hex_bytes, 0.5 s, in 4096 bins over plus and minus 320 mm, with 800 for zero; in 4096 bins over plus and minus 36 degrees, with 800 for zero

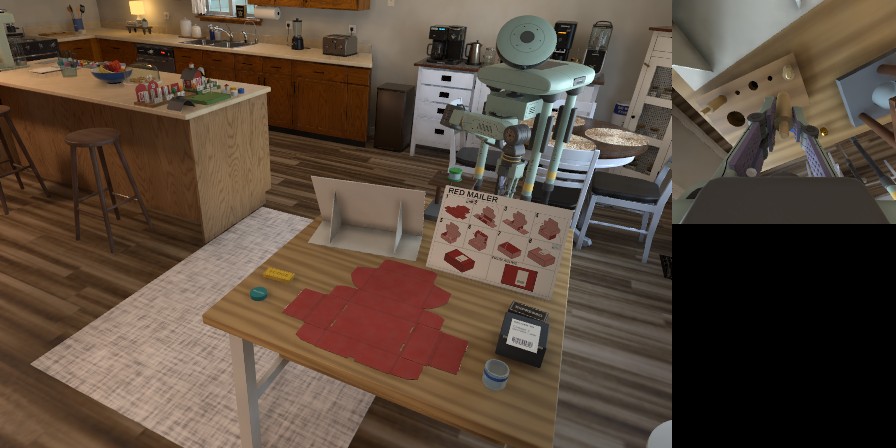R 647 731 1579, 0 100 -1, -55 1 83, 20. Base. Camera 927, 1 48 88, 100 -2 0

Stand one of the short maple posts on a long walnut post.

7F3A966CE800800800E67800800800
